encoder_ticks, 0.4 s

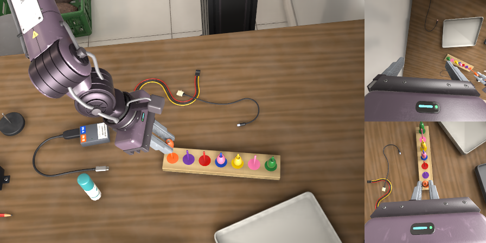R joints 19 60 -35 86 -61 0 23, 460 -301 92, 17 47 -87, 94 -35 -1, 17. L joints 49 -16 6 62 -37 -115 43, 627 76 291, 0 0 -100, 0 -100 0, 110. Torso joints 786. Camera 852 -297 873, -48 4 -87, 23 97 -8
2260,2728,1650,3024,1348,2046,2310,17,2600,1864,2111,2755,1629,735,2533,110,786

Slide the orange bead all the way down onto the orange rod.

2261,2721,1645,3013,1353,2045,2302,0,2600,1863,2111,2755,1629,735,2533,110,786
